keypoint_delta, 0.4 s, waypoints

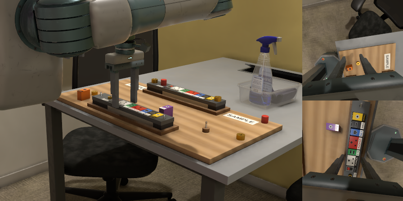R -79 430 1330, 0 100 0, -72 0 -70, 69. L -292 332 1604, 0 100 0, 72 0 70, 56. Camera 497, 1 30 95, 100 -2 0

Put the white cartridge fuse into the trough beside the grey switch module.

R516474491502501498499501502 L500500500500500500500500500
